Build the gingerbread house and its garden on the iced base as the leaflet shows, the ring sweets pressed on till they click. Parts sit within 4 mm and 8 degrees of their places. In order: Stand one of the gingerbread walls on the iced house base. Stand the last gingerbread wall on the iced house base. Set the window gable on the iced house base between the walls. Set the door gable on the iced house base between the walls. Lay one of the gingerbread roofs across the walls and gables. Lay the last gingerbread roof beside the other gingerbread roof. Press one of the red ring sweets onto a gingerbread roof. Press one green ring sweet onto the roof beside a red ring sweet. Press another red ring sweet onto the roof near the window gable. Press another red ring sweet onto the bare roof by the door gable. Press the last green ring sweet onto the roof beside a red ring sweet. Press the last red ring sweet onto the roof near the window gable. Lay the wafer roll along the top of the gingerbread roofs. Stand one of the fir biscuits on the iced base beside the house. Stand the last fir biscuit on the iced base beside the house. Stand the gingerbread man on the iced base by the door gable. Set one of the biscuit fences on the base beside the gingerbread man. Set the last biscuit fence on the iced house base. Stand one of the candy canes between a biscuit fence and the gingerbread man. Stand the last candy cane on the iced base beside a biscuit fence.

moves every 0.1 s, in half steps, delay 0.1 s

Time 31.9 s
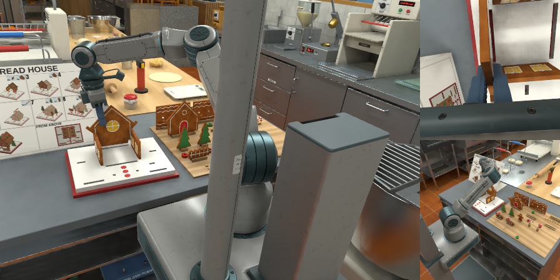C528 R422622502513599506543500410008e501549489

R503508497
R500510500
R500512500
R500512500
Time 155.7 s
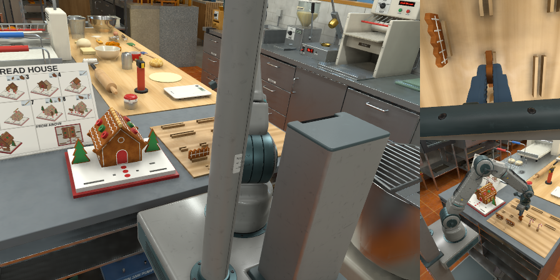C528 R527628534488599493451500587008e524516467

R429454434
R421468426500502500500
R420478424498502499500
R418484421498502501500
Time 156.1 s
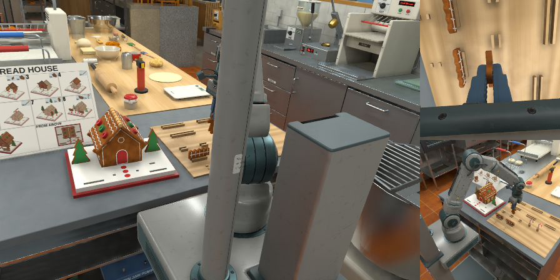C528 R512619521488599494452500588008e519507452

R416490420498504501500
R416494420
R416496420500502500500
R416500420500502500500
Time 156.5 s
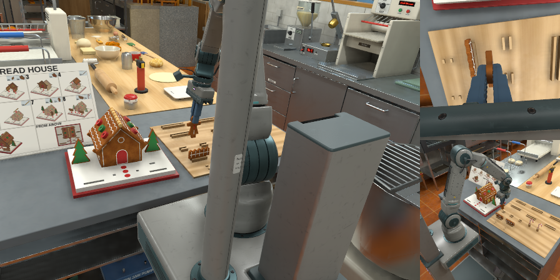C528 R494617504488599493454500589008e516502441

R416506420500502500500
R418514423
R421524426499502502500e472498480
R430536433e467504491
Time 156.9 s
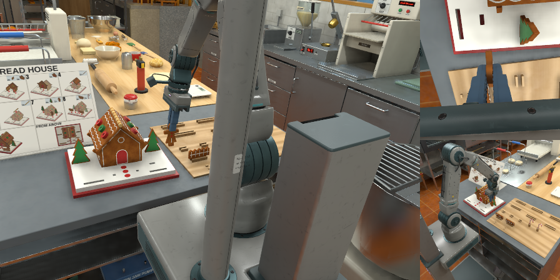C528 R476619488488599494455500589008e512500434

R454542456500502500500
R479540480
R495524495
hold
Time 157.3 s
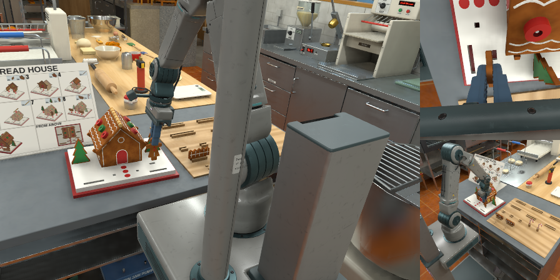C528 R468627480488599494456500590008e507502436

R500500500
hold
hold
R497502503
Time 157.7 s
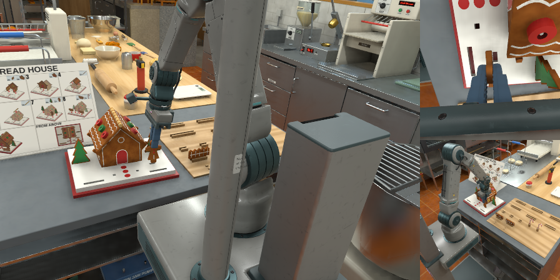C528 R468628480488599494456500590008e507502436

R494504507
R493504510
R495506509
R499508504
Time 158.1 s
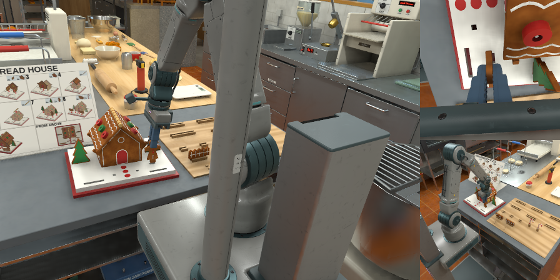C528 R467629481488599494456500590008e506503438

R500510500
R500510500
R500512500
R500512500
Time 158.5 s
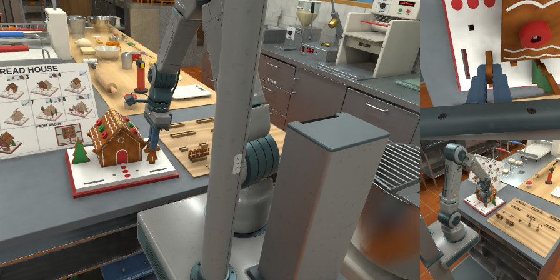C528 R466631482488599494456500590008e505504440

R500512500
R500510500
R500508500
hold
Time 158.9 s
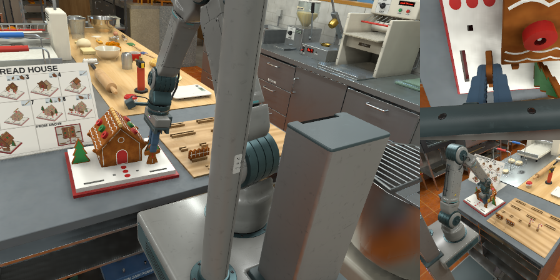C528 R466633481488599494456500590008e504505441

R500502500
hold
hold
R500502500500500500510
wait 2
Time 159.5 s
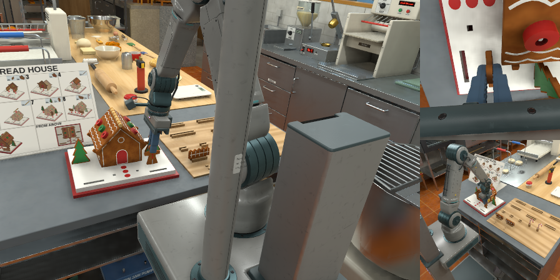C528 R466633481488599494456500590018e504505441

hold
R500490500
R500470500
R507458504
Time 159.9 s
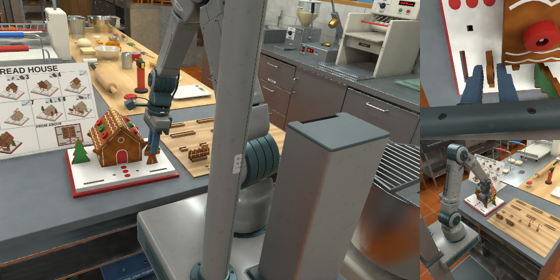C528 R466632481488599494456500590018e505504439

R522462510
R546480521500498500500
R573498535498496499500
R593510545498494499509
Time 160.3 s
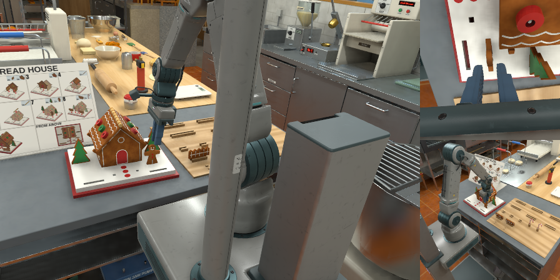C528 R473626484488599494455500589018e510502438

R602518549500494500500
R602522549
R599524546500496500500
R586524541500496500500
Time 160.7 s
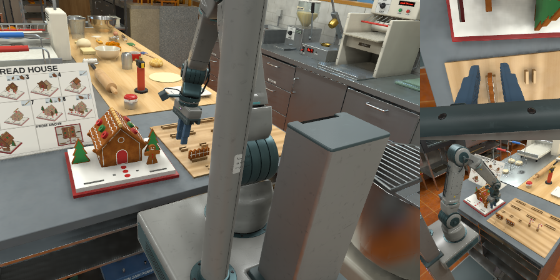C528 R494630494487599493452500588027e516504445

R563524528501496498500
R535518516
R512510508
R503502503
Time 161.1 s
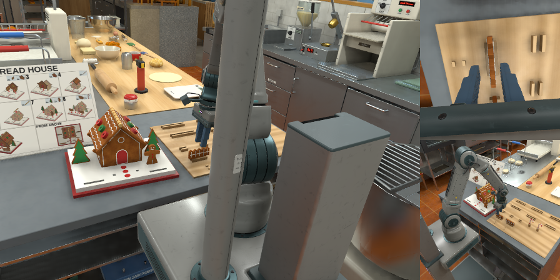C528 R506634499488599493450500587027e519506451

hold
hold
R494522500e487510515
R492544500
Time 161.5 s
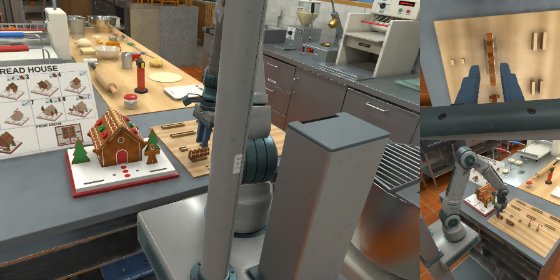C528 R506634500488599493450500587027e518506452

R492548498
R496536499
R499518498
hold
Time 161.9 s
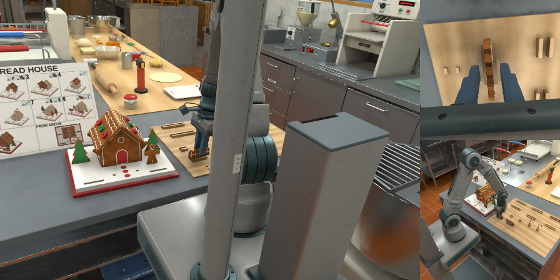C528 R504643499488599493450500587027e517510458

hold
R500500500500500500474
hold
hold
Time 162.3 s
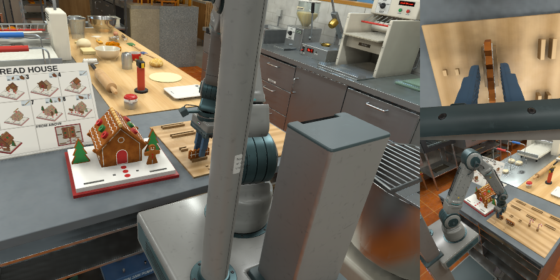C528 R504644499488599493450500587010e517510458

hold
R500496500
R498474499
R495450496
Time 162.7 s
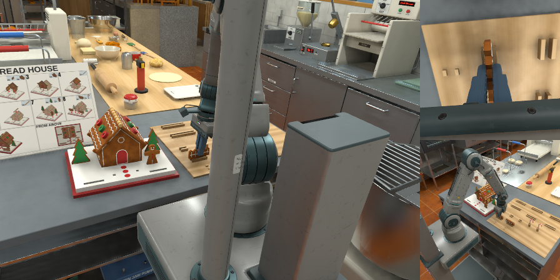C528 R504643499488599493450500587007e517509456

R477434479500502500500
R454430462500504500500
R432444446500504500500
R420464436499504502500
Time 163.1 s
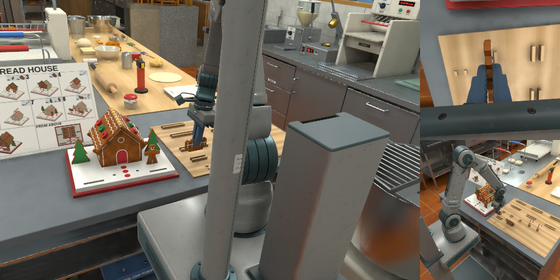C528 R498629494488599494452500588007e516502441

R413484432498504501500
R413500432498504499500
R420522436500504500500
R432540448499504502500
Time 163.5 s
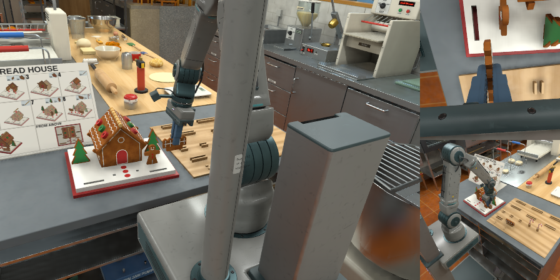C528 R479627480488599494455500589007e512501435

R457548467
R481542486
R497526497
hold
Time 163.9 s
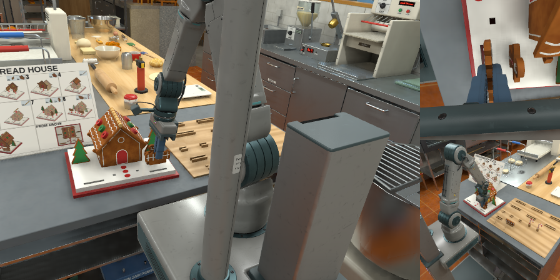C528 R472636474487599493456500590007e507504440

hold
hold
R501500498
R504502495502500501500
R505504491
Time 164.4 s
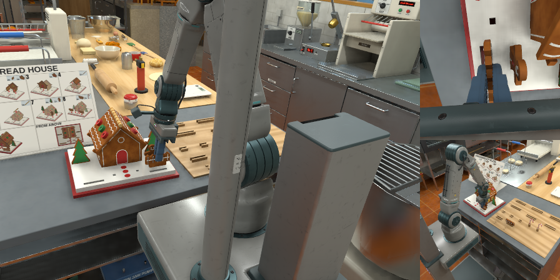C528 R472637474487599494456500590007e507504440

R505506491
R504506493502502501500
R504508495
R501510496
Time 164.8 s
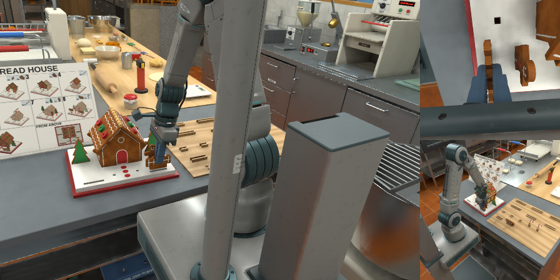C528 R473638472487599495457499590007e507503440

R500512500
R500512500
R500510500
R500510500
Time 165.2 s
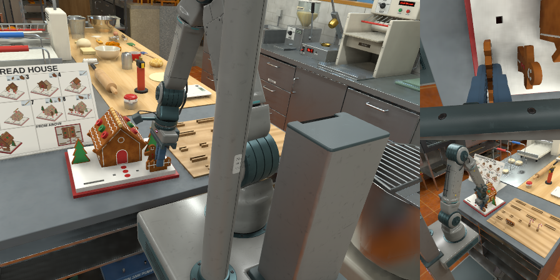C528 R473640472487599495457499590007e506505442

R500512500
R500512500
hold
R500500500
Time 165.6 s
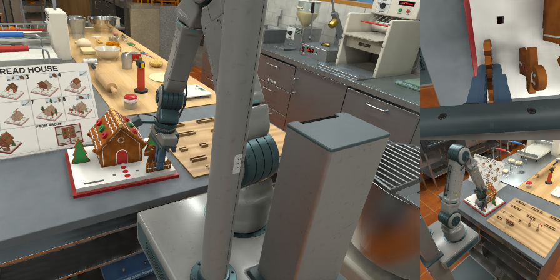C528 R473642472487599495457498590007e505505443

hold
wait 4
R500500500500500500513
hold
hold
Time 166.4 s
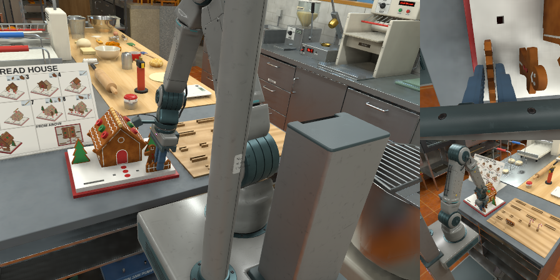C528 R473642472487599495457498590020e505505443

hold
R500496500
R500476500
R501452502
R517428513501498498500
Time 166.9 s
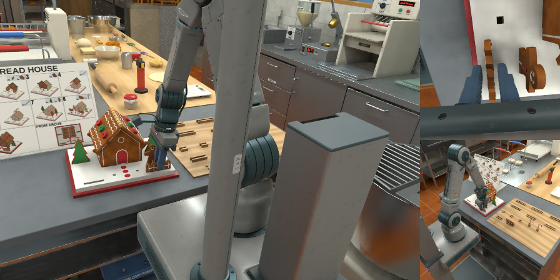C528 R473639472487599495457498590020e507503439

R536416527501498496500
R560432544502498494500
R579460559502496494506
R589488568502496494500
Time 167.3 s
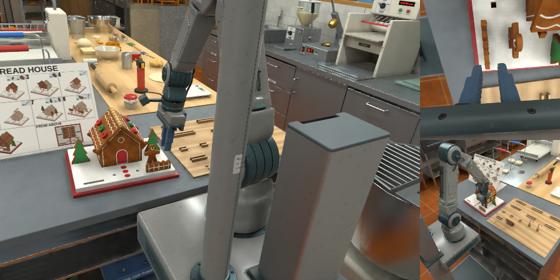C528 R482624479490599496455499589020e516499431

R592502571502498492500
R593510570504498493500
R591516569504498493500
R591522567504496493500
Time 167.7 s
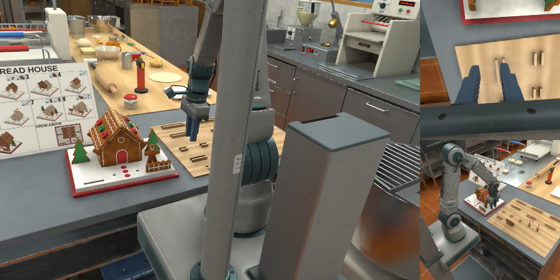C528 R501625493494600498453499588026e519501439

R591526569502496492500
R587530566502498494500
R584530563502498494500
R566528547504498495500e507524548
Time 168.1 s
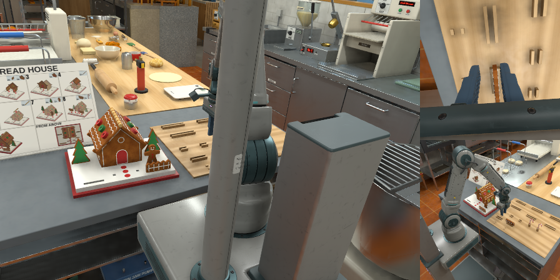C528 R520630507498600499451500587026e522506451

R543522531e503518534
R518514516
hold
hold
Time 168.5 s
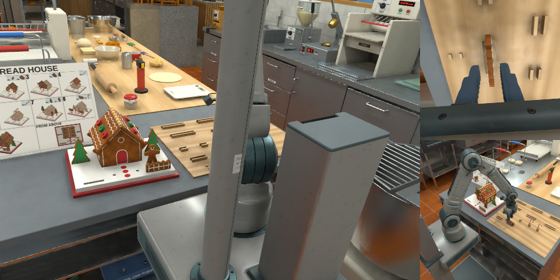C528 R528634513500600500450500587026e522509456

hold
hold
R501520498
R501542498
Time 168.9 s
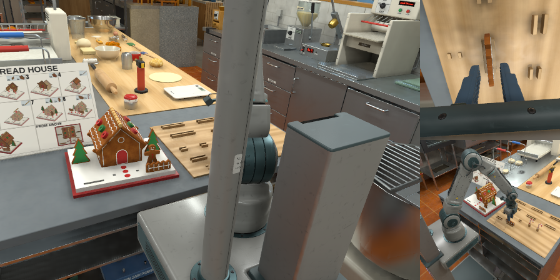C528 R528635513500600500451500587026e522509457

R500546500
R500536500
R499518498
hold
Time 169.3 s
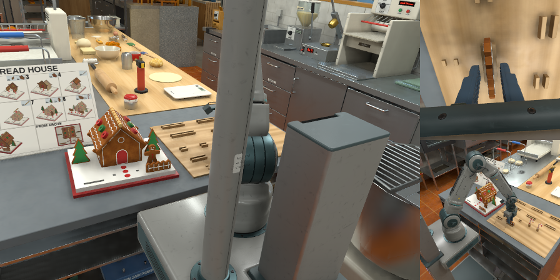C528 R528643513500600500451500587026e522512462

R500500500
R500500500500500500474
hold
hold
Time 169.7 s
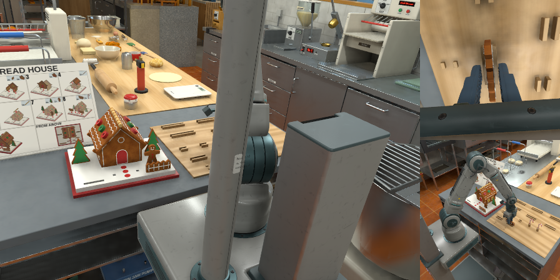C528 R528643513500600500451500587007e522512462

hold
R500496500
R500476500
R497452497
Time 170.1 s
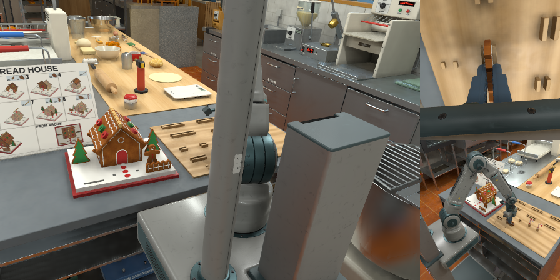C528 R528642513500600500451500587007e522511461

R477430485
R454420473
R434430461
R422446451498502499500
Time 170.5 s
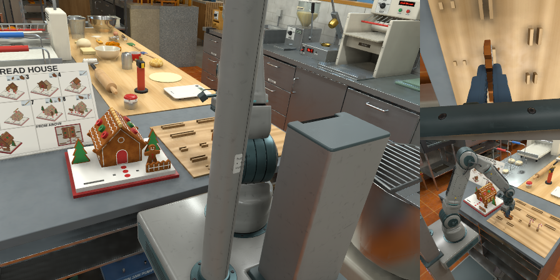C528 R520626508500600501451500587007e520504447

R413462447
R408470443499502502500
R406478443499502502500
R406482443
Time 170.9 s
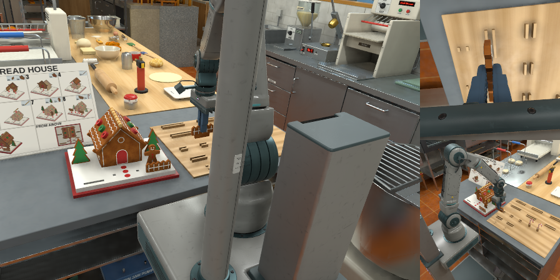C528 R501620496500600500452500588007e517500435

R408486443
R406490443500502500500
R406494443
R406496443
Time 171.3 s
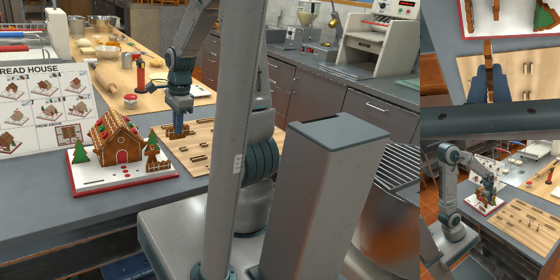C528 R481617484500600501453500588007e514499429

R405498444498502501500
R404500442
R406506443
R406508443500502500500e456510494
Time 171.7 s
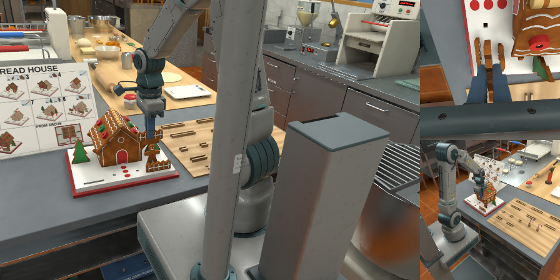C528 R461618473500600500454500589007e508500428

R406514443
R406518443
R409526446499502502500
R413534447
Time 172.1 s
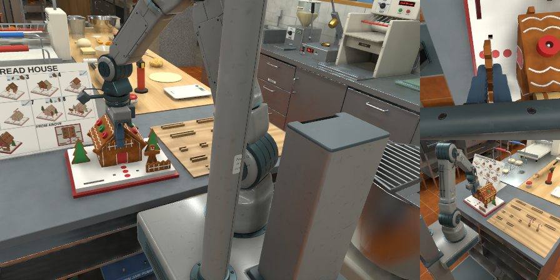C528 R441622461501600500455500589007e497503428

R424550454
R438564462
R463560477
R486546490
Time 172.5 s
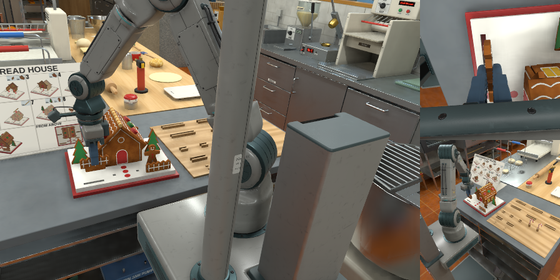C528 R428633453501600500456500590007e483510430

R499524498
R502508501
hold
hold
hold
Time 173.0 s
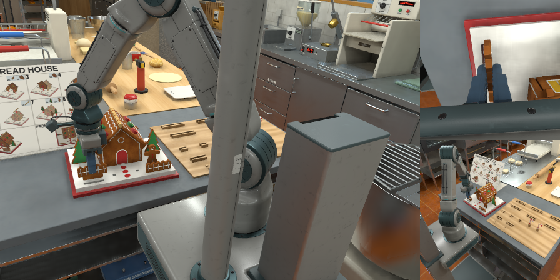C528 R428636453500600500456500590007e481511430

hold
R503502497500502500500
R504504493
R505504491
R504506493
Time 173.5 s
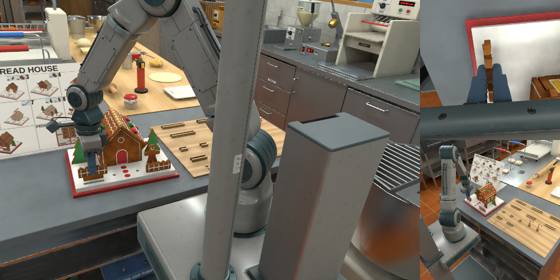C528 R428637451500600500456500590007e481511430

R503508497
R502510499
R500512500
R500512500
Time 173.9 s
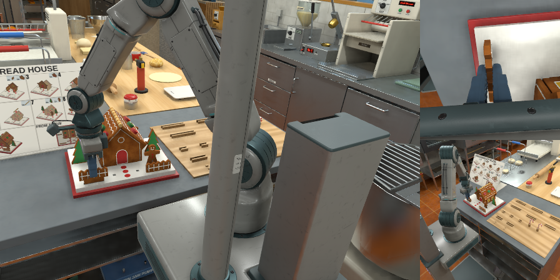C528 R429639451500600500456500590007e480512430

R500512500
R500510500
R500510500
R500510500
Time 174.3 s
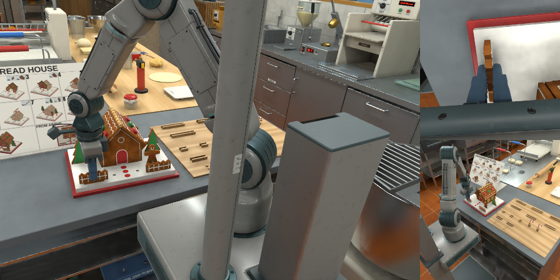C528 R429642451500600500456500590007e479513431

hold
R500500500
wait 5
R500500500500500500513
hold
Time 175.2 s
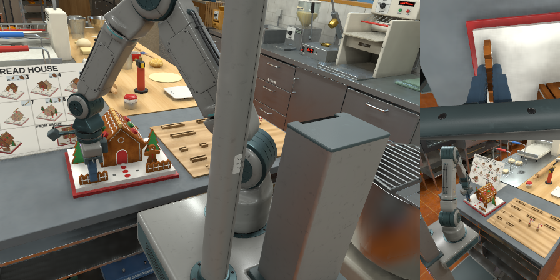C528 R429642451500600500456500590007e478513431

hold
hold
R500498500
R500480500
R502456501
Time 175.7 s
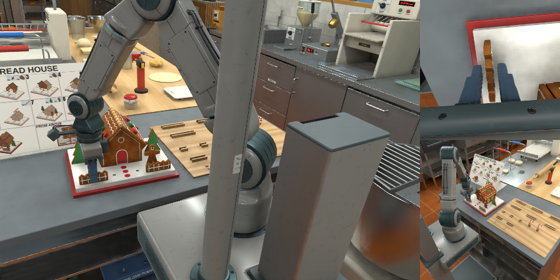C528 R429642451500600500456500590020e479513431

R521436506
R546428515499500502500
R572436526499500504500
R588450533498498506506
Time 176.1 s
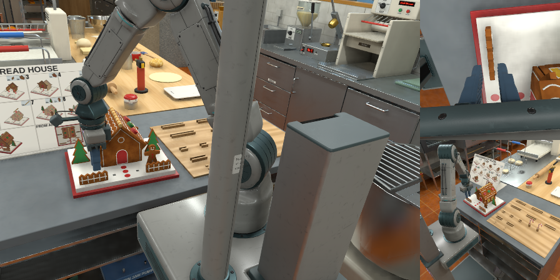C528 R435628453499600500456500590020e493505428

R594466541496498505500
R595474545497498503500
R596480550497498503500
R596482552496498505500
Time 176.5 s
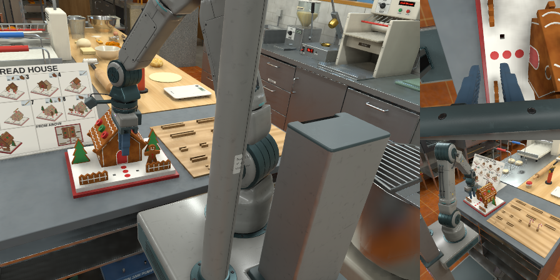C528 R454621461495600498455500589026e509499426

R595484554496500505500
R592488557497500503500
R589490560497498503500
R590494563497498503500
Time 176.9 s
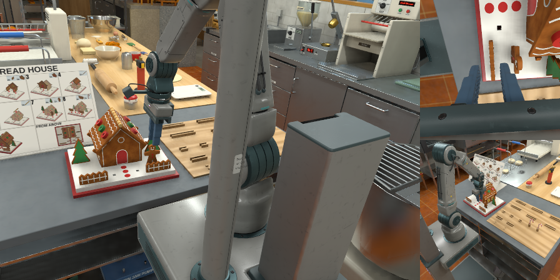C528 R474618473491599495454500589026e517498425

R589494567498498506500
R587496566496500505500
R584496569496500505500
R584500571497498503500
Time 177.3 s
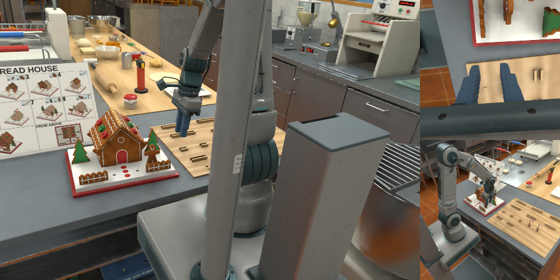C528 R493617486487599493454500589026e521498431

R581500573499498504500
R581502573498498506500
R580502576498500506500
R578504578496500505500e509526565
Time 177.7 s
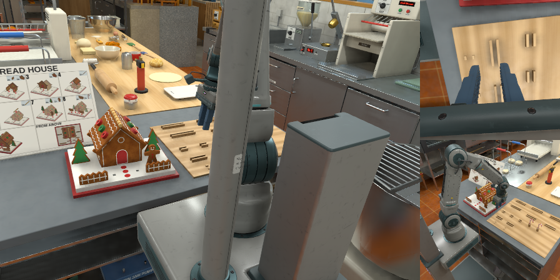C528 R510617501483598491452500588026e524502442

R576506577497498503500
R573508579499498504500
R573508581498498506500
R572510583498500506500
